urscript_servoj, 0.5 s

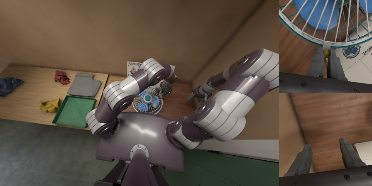R joints 33 11 35 108 -1 26 -32, 328 -365 229, -1 0 -100, -1 100 0, 60. L joints -46 47 22 73 0 38 -14, 386 -148 154, 0 1 -100, 87 50 0, 13. Torso joints 778. Base. Camera 4 6 873, 45 6 -89, 13 -99 0
servoj([0.5739, 0.1943, 0.6152, 1.8768, -0.0189, 0.4603, -0.5662]) # right
rq_move(91) # right
servoj([-0.8016, 0.8225, 0.3910, 1.2779, -0.0002, 0.6555, -0.2437]) # left
rq_move(219) # left
set_torso([0.778])
set_base([0.000, 0.000, 0.0000])

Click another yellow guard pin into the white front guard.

servoj([0.5740, 0.1955, 0.6148, 1.8754, -0.0188, 0.4612, -0.5666]) # right
servoj([-0.8018, 0.8399, 0.3939, 1.2671, 0.0003, 0.6455, -0.2437]) # left
rq_move(255) # left
set_base([0.000, 0.000, -0.0001])
